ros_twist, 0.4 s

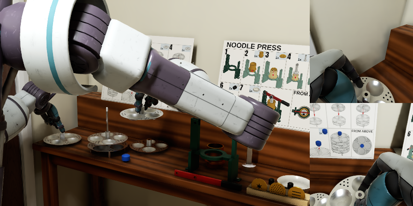R 675 -129 215, 24 43 -87, 88 -48 0, 5, tips 21 40 153, 24 76 155, 8 56 79. L 774 275 72, 41 -32 -85, -62 -79 0, 18, tips 21 -31 153, 23 -85 155, 9 -54 93. Base. Camera -841 -627 625, 93 28 -24, 29 -96 1

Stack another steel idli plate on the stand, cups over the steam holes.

right_twist: {linear: {x: 0.001, y: 0.025, z: 0.039}, angular: {x: -0.01, y: 0.01, z: 0.16}}
right_gripper: {position: 0.000}
right_thumb: {thumb_x: 0.000, thumb_y: 0.000, thumb_z: 0.000}
right_index: {index_x: 0.000, index_y: 0.000, index_z: 0.000}
right_middle: {middle_x: 0.000, middle_y: 0.000, middle_z: 0.000}
left_twist: {linear: {x: 0.000, y: 0.000, z: 0.000}, angular: {x: 0.00, y: 0.00, z: 0.00}}
left_gripper: {position: 0.019}
left_thumb: {thumb_x: 0.000, thumb_y: 0.000, thumb_z: 0.000}
left_index: {index_x: 0.000, index_y: 0.000, index_z: 0.000}
left_middle: {middle_x: 0.000, middle_y: 0.000, middle_z: 0.000}
cmd_vel: {linear: {x: 0.000, y: 0.000}, angular: {z: 0.000}}
